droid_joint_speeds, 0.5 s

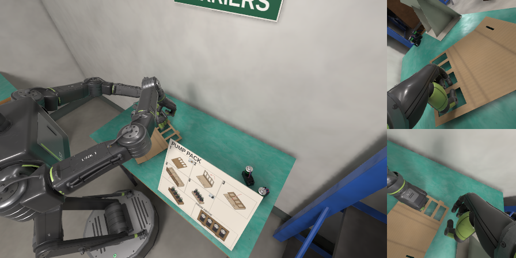R joints 91 -1 -91 63 -103 81 -118, 541 76 1003, -35 -1 -94, 94 4 -35, 10, tips 17 29 106, 18 65 108, 6 43 75, -10 40 67, -21 39 60. L joints 61 39 -80 65 110 -57 -74, 523 190 812, 0 0 -100, -9 100 0, 3, tips 18 -32 107, 18 -57 108, 7 -44 68, -10 -41 61, -22 -40 55. Torso joints 465. Base. Camera 374 -597 1675, 29 58 -76, 87 -49 -5

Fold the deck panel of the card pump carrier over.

[0.00, 0.00, 0.00, 0.00, 0.00, 0.00, 0.00, 0.89, 0.000, 0.000, 0.000, 0.000, 0.000, 0.000, 0.000, 0.000, 0.000, 0.000, 0.000, 0.000, 0.000, 0.000, 0.000, 0.06, 0.08, 0.02, 0.16, -0.03, -0.04, 0.13, 1.00, 0.001, -0.006, -0.001, 0.002, 0.004, -0.003, 0.000, 0.000, -0.004, 0.000, 0.000, 0.000, 0.000, 0.000, -0.002, 0.000, 0.000, 0.000, 0.000]
